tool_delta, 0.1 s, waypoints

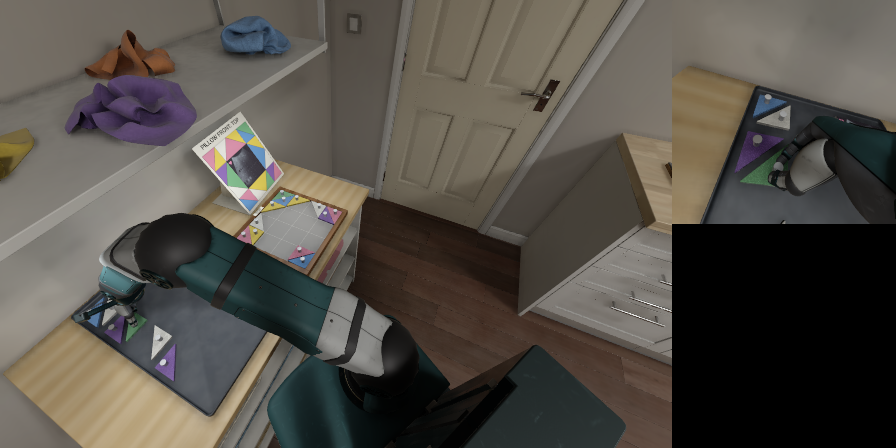R -566 738 280, -6 93 -37, -66 24 71, 3, tips 15 34 124, 16 60 125, 7 43 72. Base. Camera 769, 0 76 65, 100 0 0

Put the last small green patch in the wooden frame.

R510484443500500500498t501504499i500497499m500500498 B500500500
